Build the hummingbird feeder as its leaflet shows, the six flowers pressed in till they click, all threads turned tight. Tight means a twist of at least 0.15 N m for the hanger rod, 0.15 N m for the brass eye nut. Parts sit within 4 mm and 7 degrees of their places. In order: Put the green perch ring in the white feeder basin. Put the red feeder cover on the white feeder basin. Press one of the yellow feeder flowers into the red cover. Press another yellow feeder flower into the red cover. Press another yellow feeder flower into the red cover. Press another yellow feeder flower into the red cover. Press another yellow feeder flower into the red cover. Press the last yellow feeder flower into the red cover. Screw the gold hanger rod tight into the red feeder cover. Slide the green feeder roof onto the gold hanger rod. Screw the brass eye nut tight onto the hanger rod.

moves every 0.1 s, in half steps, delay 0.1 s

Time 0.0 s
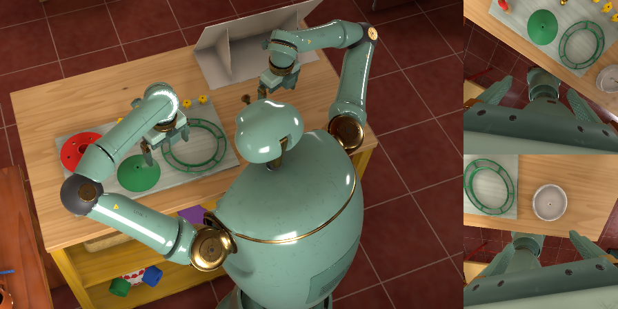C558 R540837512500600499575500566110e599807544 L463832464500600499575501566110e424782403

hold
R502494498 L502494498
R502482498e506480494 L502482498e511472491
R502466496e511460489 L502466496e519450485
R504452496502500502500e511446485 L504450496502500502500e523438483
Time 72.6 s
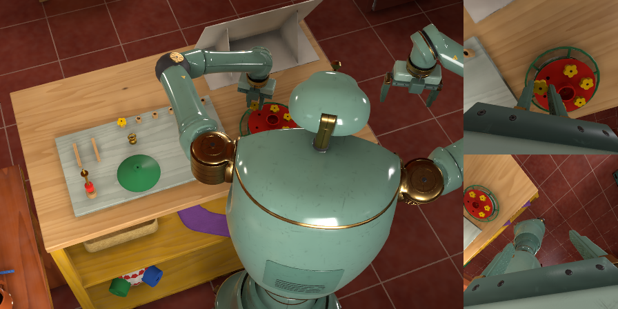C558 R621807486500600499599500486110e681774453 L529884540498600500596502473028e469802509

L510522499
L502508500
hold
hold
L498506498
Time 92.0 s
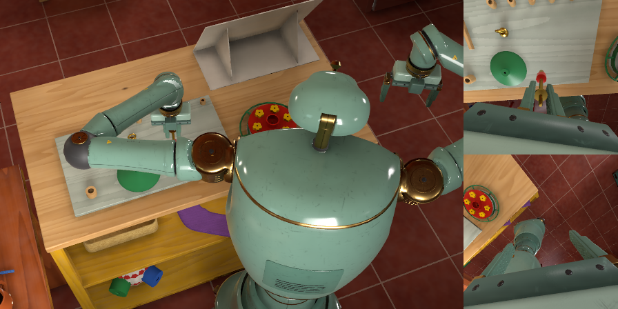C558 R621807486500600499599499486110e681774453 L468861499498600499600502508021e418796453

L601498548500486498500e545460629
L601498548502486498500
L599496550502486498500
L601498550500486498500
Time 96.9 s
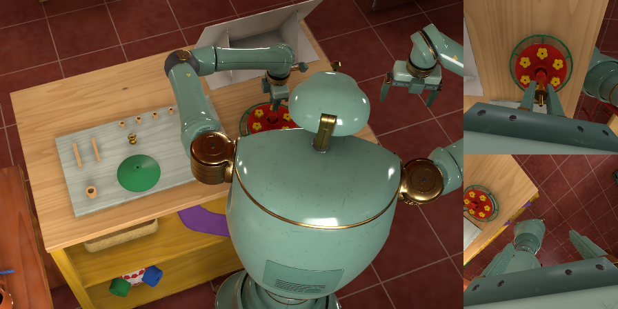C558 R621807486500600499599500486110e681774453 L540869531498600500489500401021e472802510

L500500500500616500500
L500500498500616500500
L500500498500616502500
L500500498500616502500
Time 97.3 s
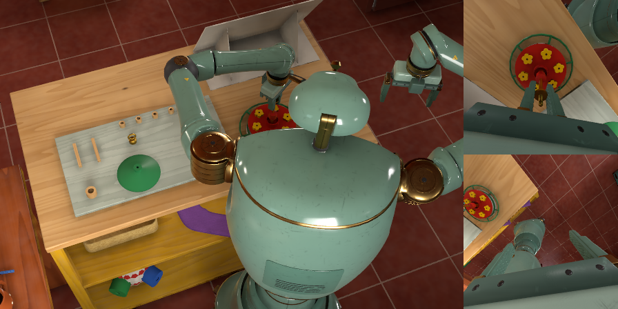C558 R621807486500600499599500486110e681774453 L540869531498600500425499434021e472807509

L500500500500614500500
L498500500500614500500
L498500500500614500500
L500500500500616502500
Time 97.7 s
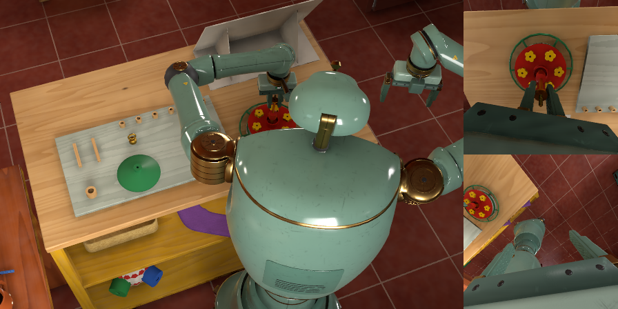C558 R621807486500600499599500486110e681774453 L540869531498600500401498510021e472812508

L500500500500616502500
L500500500502614500500
L498500498502614500500
L498500500500614500500e505530490
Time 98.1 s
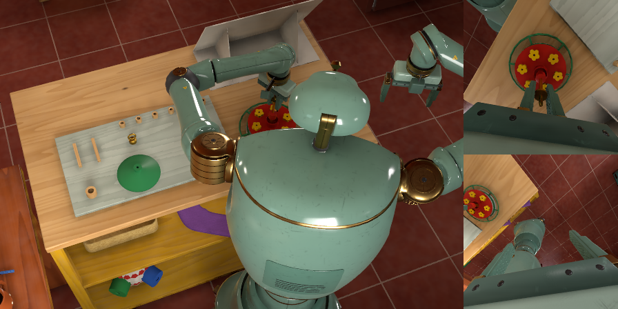C558 R621807486500600499599500486110e681774453 L540869531498600500441499580021e472817507

L500500500500608502500
L500500500502570502500
hold
L500500498500504500500
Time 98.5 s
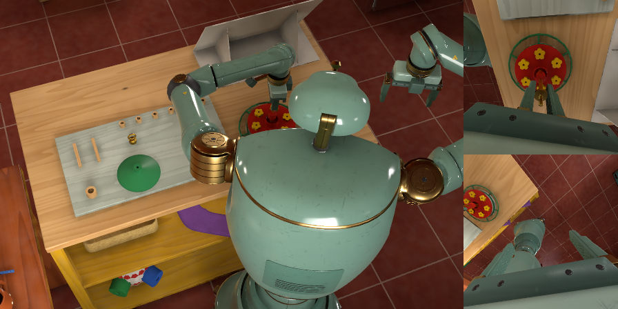C558 R621807486500600499599500486110e681773453 L540869531498600500498500600021e473821506

hold
hold
L500500498500500500510
L500500498500500500507
hold
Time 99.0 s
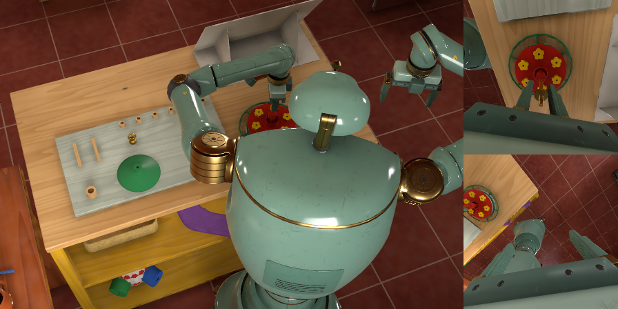C558 R621807486500600499599500486110e681773453 L540869531498600500499500600028e473821506

hold
L500498500500496500500
L500496500500484500500
L500496500500466500500
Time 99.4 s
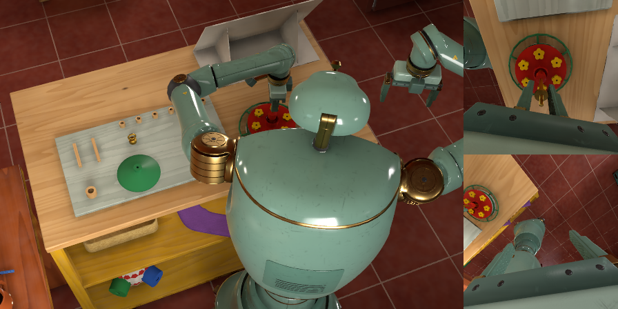C558 R621807486500600499599500486110e681773453 L540869531498600500494500600028e473820506

L500496498500436498500
L500498498500408498500
L500500500500394500500
L500500500500392500500
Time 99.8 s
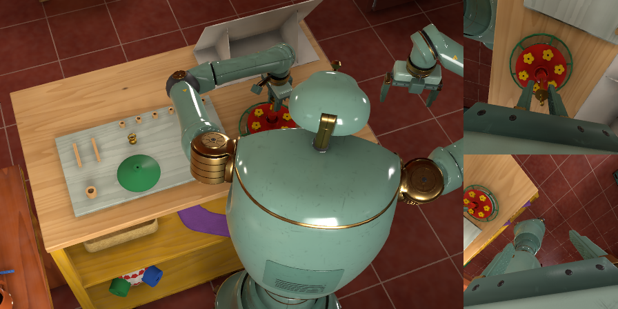C558 R621807486500600499599500486110e681773453 L540869531498600500439499580028e473817507

L500498498500392500500
L498498498500392500500
L500498500500392500500
L500500500500392500500
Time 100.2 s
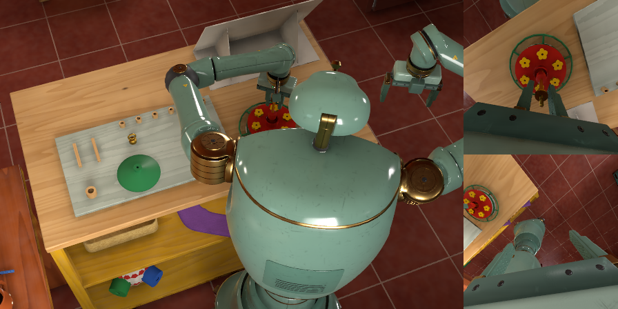C558 R621807486500600499599500486110e681773453 L540869531498600500401498514028e472811508

L500500498500394500500
L500498498500394500500
L500498498500392500500
L500500498500392500500
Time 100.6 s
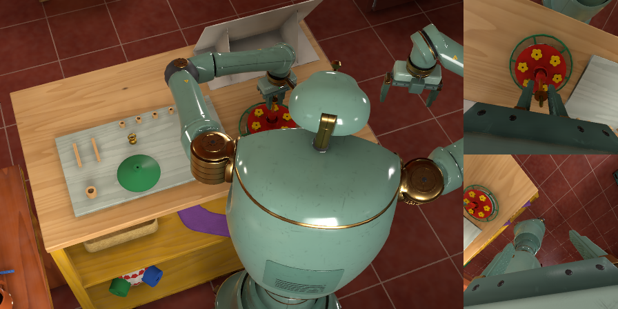C558 R621807486500600499599500486110e681773453 L540869531498600500420498440028e472807509

L500500498500392500500
L500498498500392500500
L500498498500392500500
L500498500500392500500
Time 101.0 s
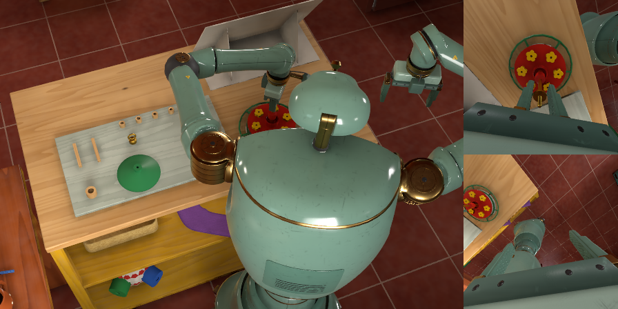C558 R621807486500600499599500486110e681773453 L540869531498600500485499401028e473802510

L500500500500392500500
L500500498500392498500
L500498498500392498500
L498498498500392500500
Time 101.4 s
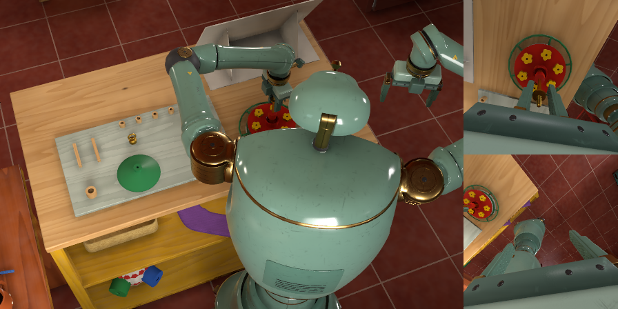C558 R621807486500600499599500486110e681773453 L540869531499600500559501420028e473797510

L500498500500392500500
L500500500500392500500
L500500498500392500500
L500498498500392500500
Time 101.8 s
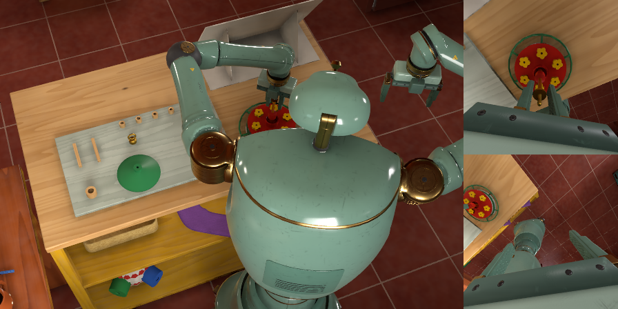C558 R621807486500600499599500486110e681773453 L540869531498600500599502485028e475792510

L500498498500394500500
L500500500500400500500
L500500500500436500500
L500500498500474500500
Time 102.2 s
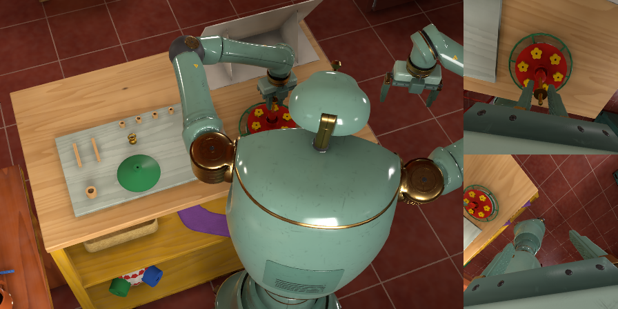C558 R621807486500600499599500486110e681773453 L540869531498600500587502548028e477787511

L500498498
L500498498500500500472
hold
hold
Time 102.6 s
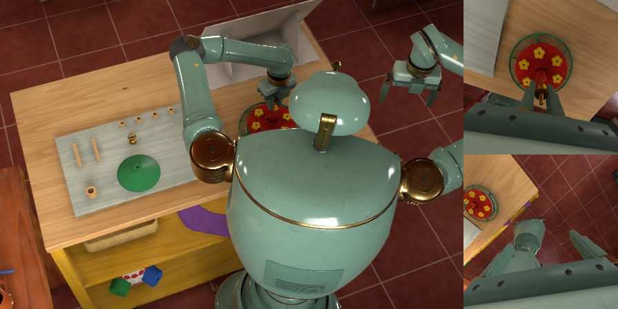C558 R621807486500600499599500486110e681773453 L540869531498600500586502551021e477787511

hold
L500500500500504500500
L500502500500516500500
L500504500500536500500
L500504500500568500500
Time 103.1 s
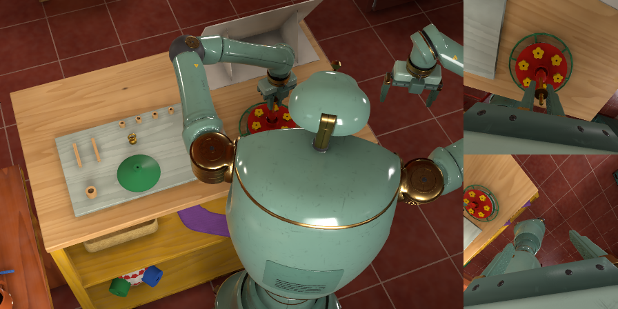C558 R621807486500600500599500486110e681773453 L540869531498600500594502534021e476788511

L500504500500596500500
L500504500500610500500
L500504500500614500500
L500504500500616500500
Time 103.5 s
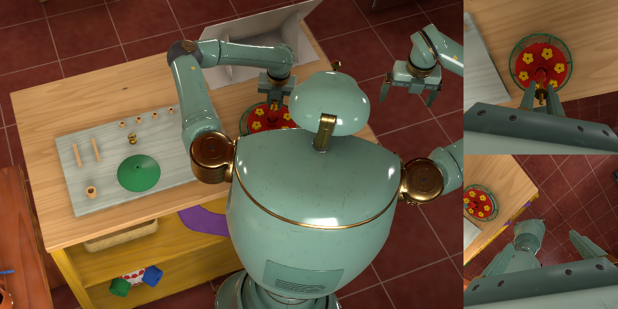C558 R621807486500600499599500486110e681774453 L540869531498600500595502468021e474793510

L500504498500616500500
L500504498500614500500
L500504498500614502500
L500504498500614502500
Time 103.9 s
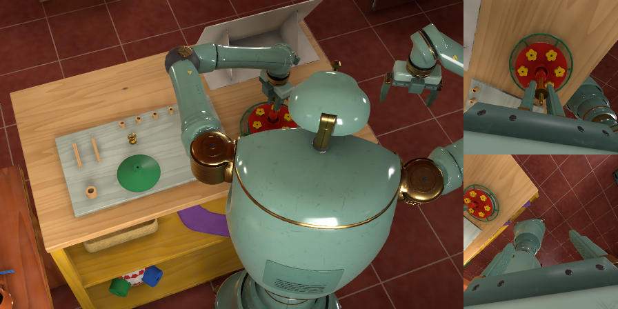C558 R621807486500600499599500486110e681773453 L540869531498600500541501409021e473798510

L500504498500614500500
L500504498500614500500
L500502498500616502500
L500502498500616502500
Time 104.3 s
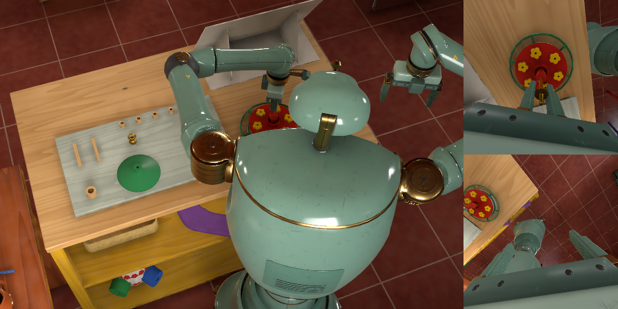C558 R621807486500600499599500486110e681773453 L540869531498600500461499408021e472803509

L500502498500614500500
L498502498500614500500
L498502498500614500500
L498502498500614502500
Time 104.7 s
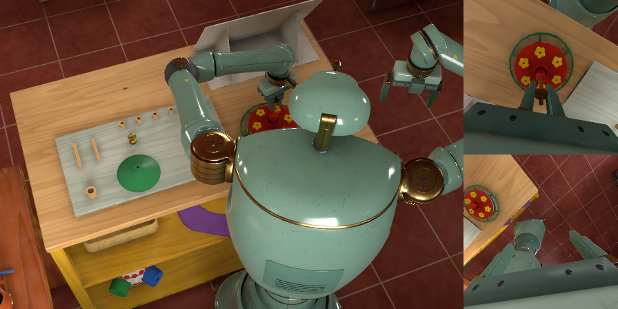C558 R621807486500600499599500486110e681773453 L540869531498600500406498466021e472808509

L498502498500614502500
L498502500500614502500
L498502500500614502500e502532494
L498502500500614502500
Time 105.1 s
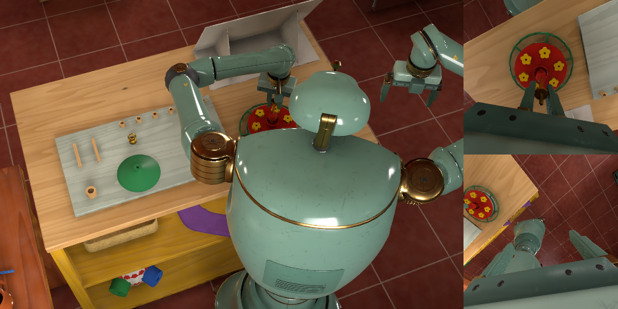C558 R621807486500600499599500486110e681774453 L540869531498600500411499546021e472814508

L498502500502614502500
L498502500502612500500
L498502502502612500500
L498502502502614502500
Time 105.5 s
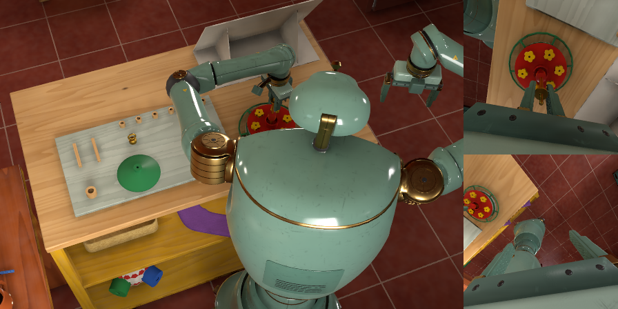C558 R621807486500600500599500486110e681774453 L540869530499600500472500596021e473819506

L498502502502606502500
L498502500502568500500
L498502502502526500500
hold
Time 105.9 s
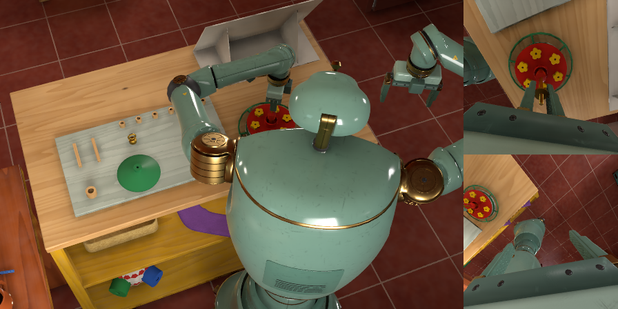C558 R621807486500600500599500486110e681774453 L540869530498600500523501597021e473822505

hold
hold
L500500500500500500500
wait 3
L500500500500500500510
L500500500500500500507
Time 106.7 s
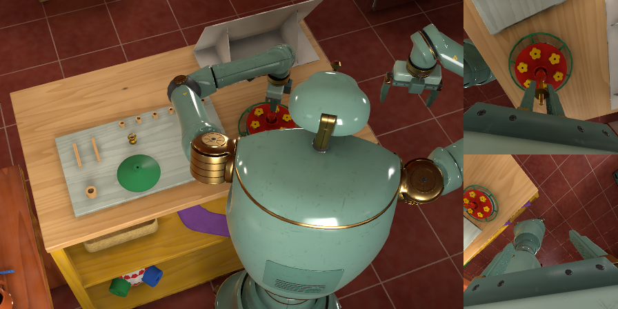C558 R621807486500600499599500486110e681774453 L540869531498600500523501597029e473822505

hold
hold
L500498498500498500500
L500496498500486500500
L500496500502470500500
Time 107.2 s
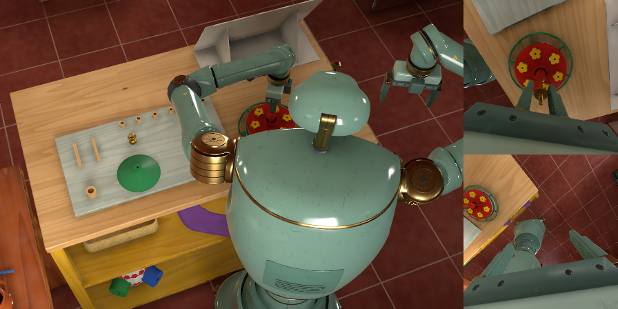C558 R621807486500600499599500486110e681774453 L540869531498600500520501598028e473821506

L498496500502440500500
L500498500500410500500
L500498500500392498500
L500498500500386498500
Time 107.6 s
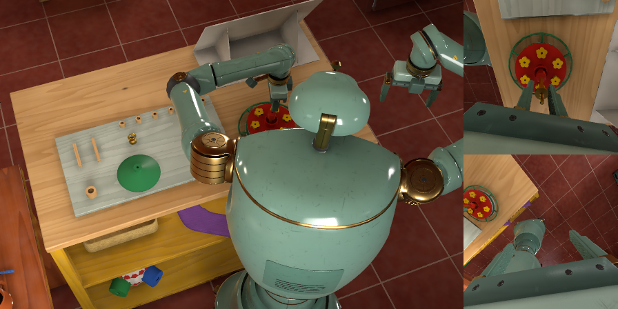C558 R621807486500600499599500486110e681774453 L540869531498600500473499596028e473817507

L498498498500386500500
L500500498500388500500
L500500498500388498500
L500500498500388498500
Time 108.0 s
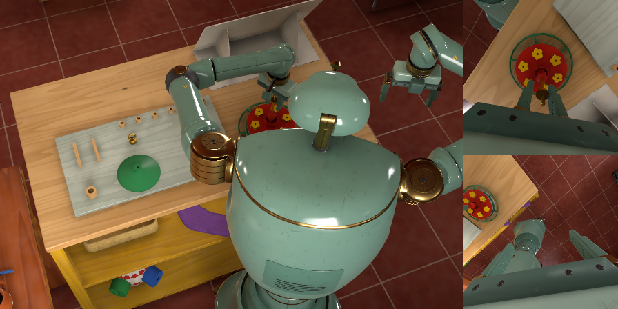C558 R621807486500600499599500486110e681774453 L540869531498600500411498546028e472812508

L500498498500388500500
L500498500500388500500
L500498500500386500500
L500500498500386500500
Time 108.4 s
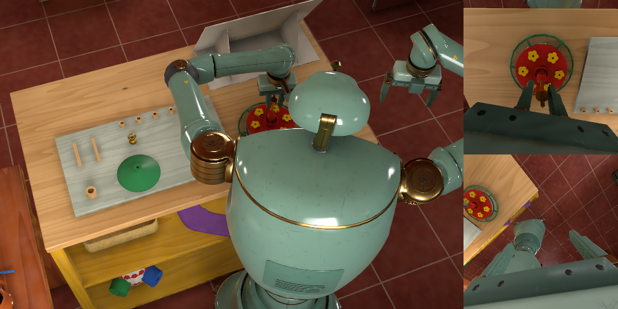C558 R621807486500600499599500486110e681774453 L540869531498600500406498467028e472807509

L500498498500388500500
L500500498500388498500
L500500498500388498500
L500498498500388500500
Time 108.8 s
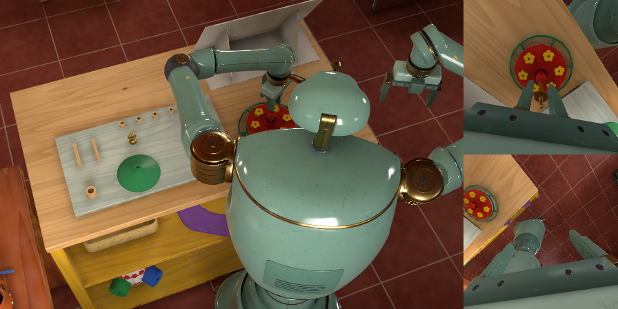C558 R621807486500600499599500486110e681774453 L540869531498600500460500408028e472802510

L500498498498388500500
L500498500500386500500
L500500500500386500500
L500500498500388500500
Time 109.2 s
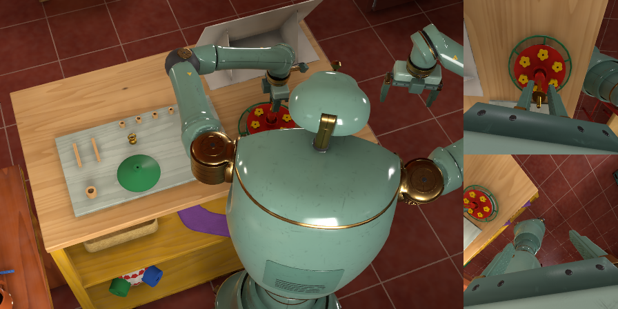C558 R621807486500600499599500486110e681774453 L540869531498600500539501408028e474797510

L500500498500388498500
L500498498500388498500
L500498498500388500500
L500498498500388500500
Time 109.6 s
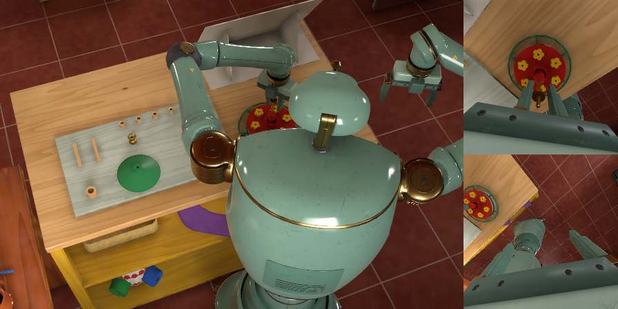C558 R621807486500600499599500486110e681774453 L540869531498600500594502465028e475792511

L500500498500388500500
L500500498500390500500
L500498498500424500500
L500498498500466500500
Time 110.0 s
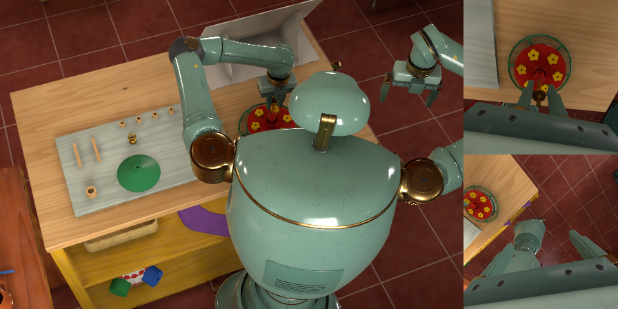C558 R621807486500600499599500486110e681774453 L540869531498600500591502542028e477787511

hold
L500500500500500500472
hold
hold
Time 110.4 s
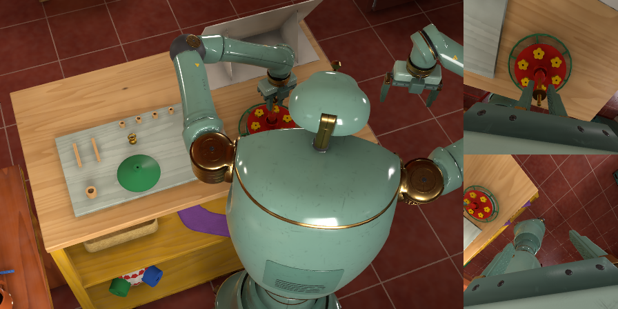C558 R621807486500600499599500486110e681774453 L540869531498600500588502548021e477787511

L500498500
L500498500500502500500
L500500500500514498500
L500504500500530500500
L500504498500560500500
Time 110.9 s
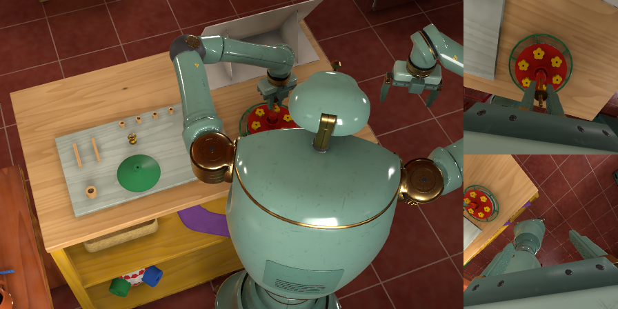C558 R621807486500600500599500486110e681774453 L540869531498600500592502539021e477787511

L500504500500590500500
L500504500500608500500
L500504500500614500500
L500504500500614500500
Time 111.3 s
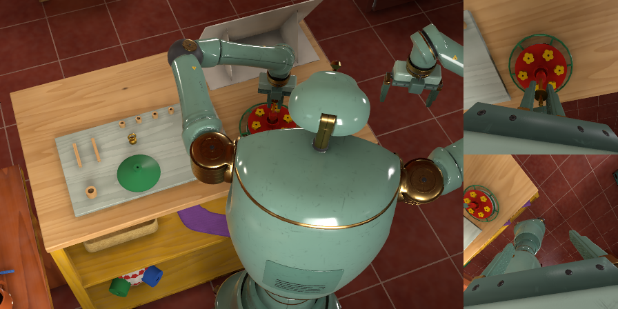C558 R621807486500600499599500486110e681774453 L540869531498600500595502469021e475792511

L500504500500614500500
L500504500500614500500
L500504498500614500500
L500504498500614500500
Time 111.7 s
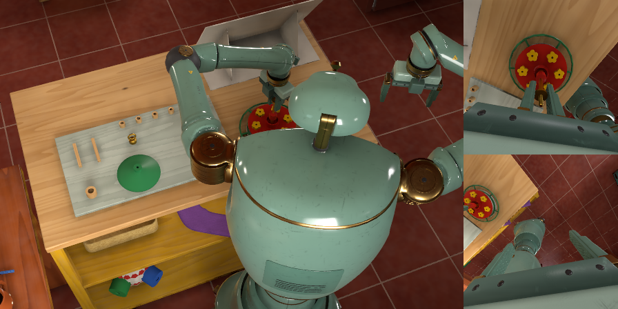C558 R621807486500600499599500486110e681774453 L540869531498600500534501406021e473798510

L500504498500614500500
L500502498500614500500
L500502498500614502500
L500502498500614502500
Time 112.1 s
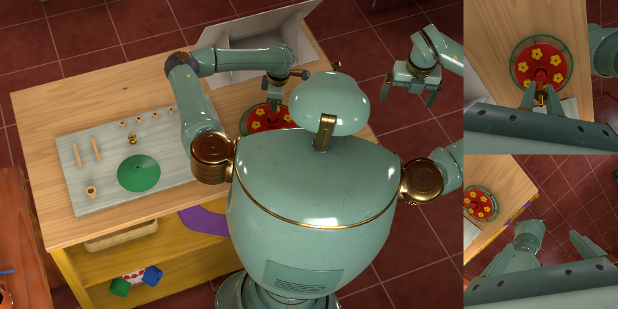C558 R621807486500600499599500486110e681774453 L540869531498600500454499411021e472803510

L500502498500614500500
L500502498500614500500
L500502498500614500500
L500502498500614500500
